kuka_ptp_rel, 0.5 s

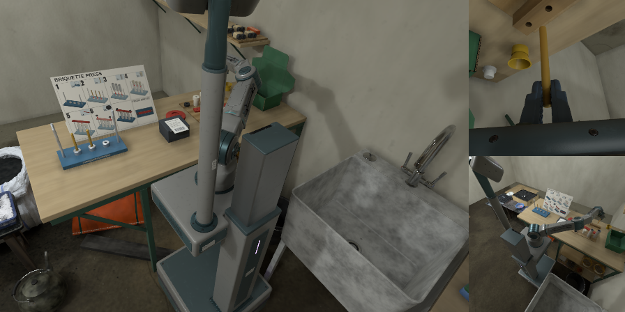R joints -119 -74 -113 54 -89 44 39, 724 -504 170, 53 -42 -73, 62 78 0, 9. Torso joints 552. Base. Camera -500 478 866, 54 -54 -65, -63 -77 11

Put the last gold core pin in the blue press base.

PTP_REL {A1 2.86, A2 11.23, A3 -2.67, A4 25.36, A5 -7.05, A6 -0.77, A7 22.61}
GRIP(0.0)
SET_torso({t1 -1.4})
